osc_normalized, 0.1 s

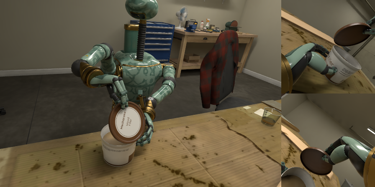R 582 -264 192, 66 31 -68, 62 29 73, 0, tips 13 29 103, 17 41 104, 4 40 105. L 557 -224 56, 31 -93 -17, -95 -32 0, 49, tips 13 -13 104, 18 -76 105, 3 -74 105. Camera 975 -398 433, -81 38 -44, 38 92 9

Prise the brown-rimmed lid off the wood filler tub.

[0.003, 0.002, 0.033, 0.000, 0.000, 0.000, 1.00, -0.006, 0.009, -0.005, 0.000, 0.000, 0.000, 0.000, 0.000, 0.000, 0.000, 0.000, 0.000, 0.000, 0.000, 0.000, 0.19, 0.006, -0.013, 0.003, 0.000, 0.014, 0.005, 0.000, 0.012, 0.001]
